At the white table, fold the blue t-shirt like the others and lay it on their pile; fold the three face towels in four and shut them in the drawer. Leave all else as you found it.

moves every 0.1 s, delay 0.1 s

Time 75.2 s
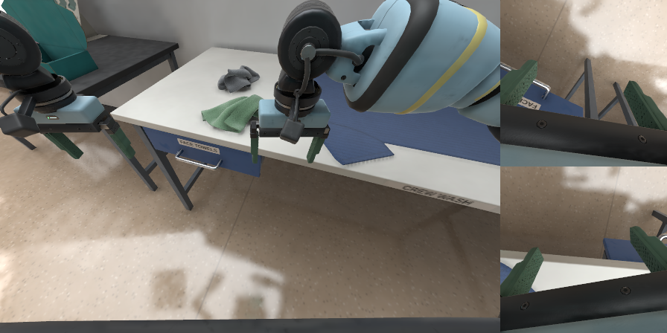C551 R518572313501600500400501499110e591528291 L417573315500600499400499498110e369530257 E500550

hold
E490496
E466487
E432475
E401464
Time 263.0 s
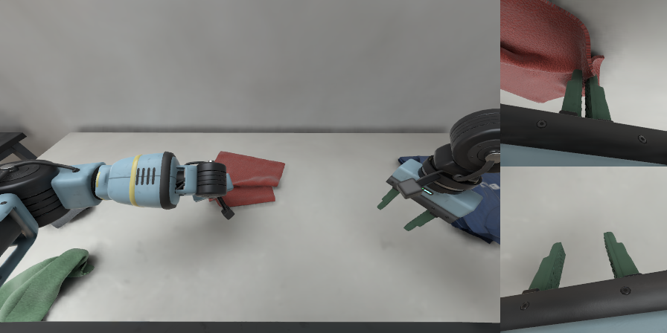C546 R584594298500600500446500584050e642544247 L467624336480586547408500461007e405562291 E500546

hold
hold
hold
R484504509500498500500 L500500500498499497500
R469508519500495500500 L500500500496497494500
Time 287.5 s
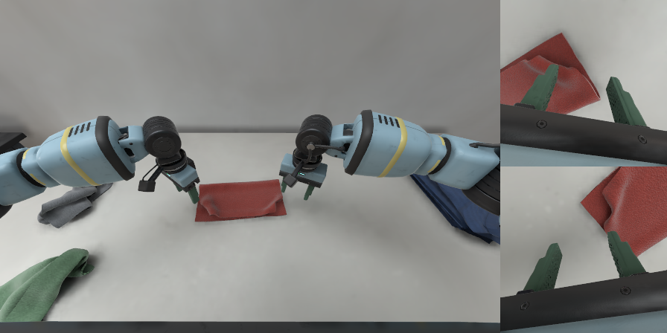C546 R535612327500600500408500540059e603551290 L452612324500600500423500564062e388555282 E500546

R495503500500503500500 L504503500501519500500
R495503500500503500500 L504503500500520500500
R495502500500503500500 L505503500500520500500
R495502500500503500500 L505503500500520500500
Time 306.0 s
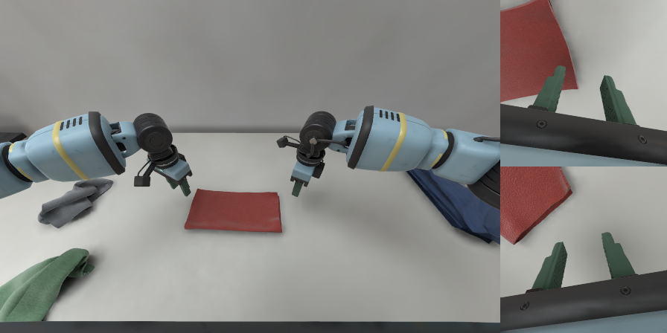C546 R540613332500600500545500589050e603548290 L444612328500600500412500548051e386551281 E500546

R515489487500489500500 L488490488499486500500
R510493492500493500500 L492493492499492500500
hold
L500500500500500500500
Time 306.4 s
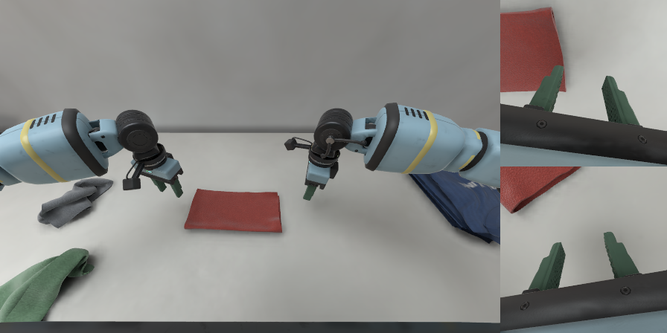C546 R545609328500600500533500594050e610546287 L440609324500600500406500534051e380548277 E500546

hold
R501500499500500500500 L503500500
R510498493500495500500 L518501500500497500500
R519496487500489500500 L535503499500494500500
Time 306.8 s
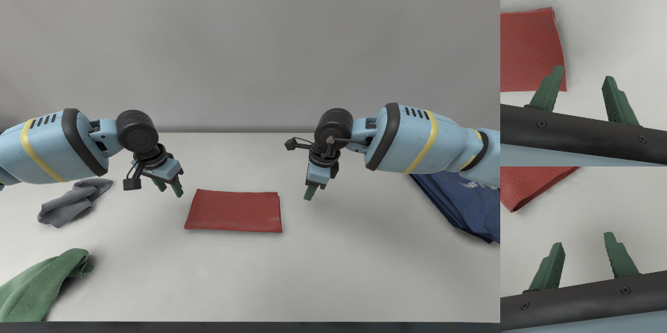C546 R546609327500600500532500595050e610546287 L441609324500600500406500533051e381548277 E500546

R523495484500487500500 L544504498500494500500
R524495483500487500500 L544503498500494500500e529500521
R523495484500487500500 L542503498500494500500
R523495484500486500500 L543503498500494499500
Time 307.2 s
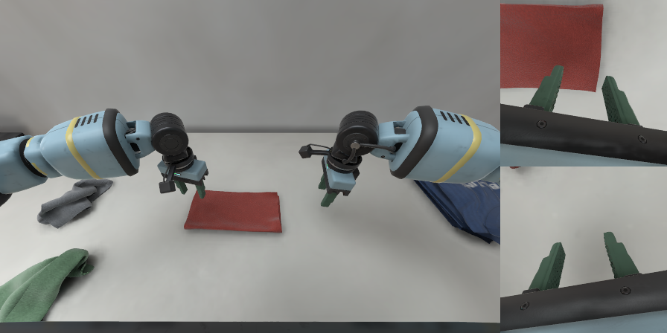C546 R555606320500600500514500599050e619545280 L459610324500600500403500524051e391550285 E500546

R523496484500487500500 L543504498500494499500
R524495483500487500500 L544503498500493500500
R523495483500487500500 L543503498500494500500e536501515
R523495484500487500500e518496477 L543503498500494500500e537500513
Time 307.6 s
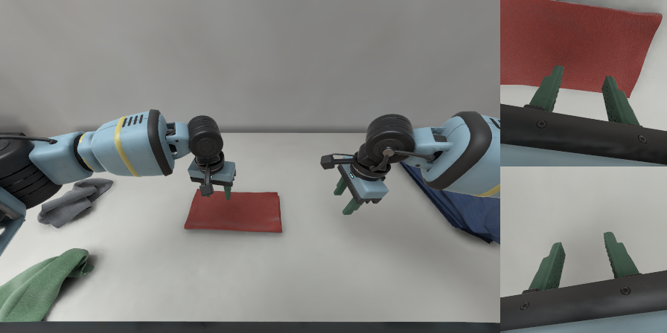C546 R565604313500600500493500600050e628545271 L478612323500600500401500515051e405551293 E500546

R523496484499487500500e517495476 L543503498500494500500e538502511
R523495484499486500500 L544503498500494500503e540503509
R524496483500486500500 L543504499500494499500
R523495484500487500500 L541504498501494499500
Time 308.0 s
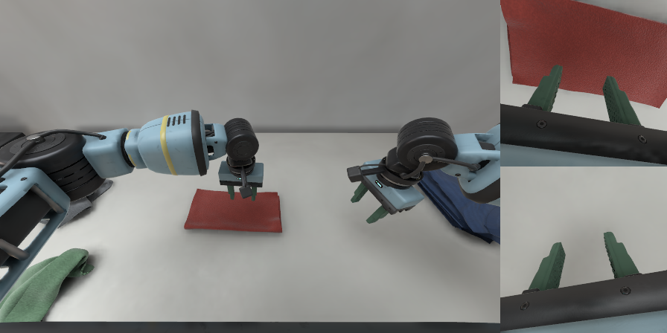C546 R575602306500600500473500596050e635543260 L496613323500600499400500506054e422552298 E500546

R518497487500490500500 L533508498501496500500
R513499491500492500500 L525513498
R512500493500492499500 L520516499
R512500493500492499500 L519516499
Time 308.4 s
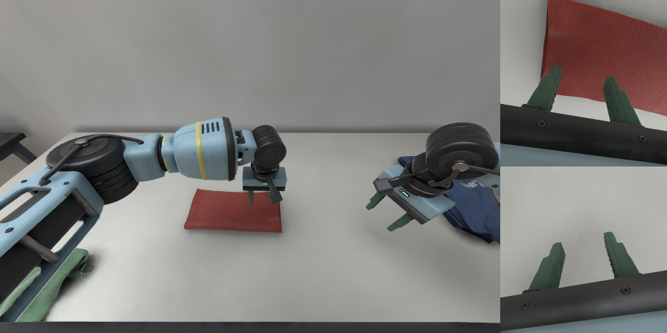C546 R583601301500600500459500591050e640543251 L510617322500600500400500501054e436555299 E500546

R511500492500492500500 L519515499
R511500492500493500500 L518514498
R507500495500496500500 L512509499
hold
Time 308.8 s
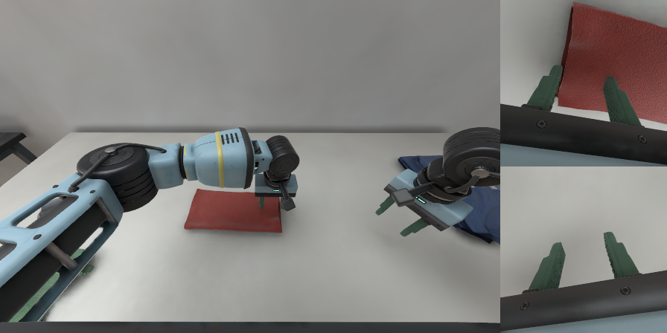C546 R588601298500600500449500586050e642544245 L517623321500600500400500501054e444559298 E500546

hold
hold
L497507498e497500500
L495514497
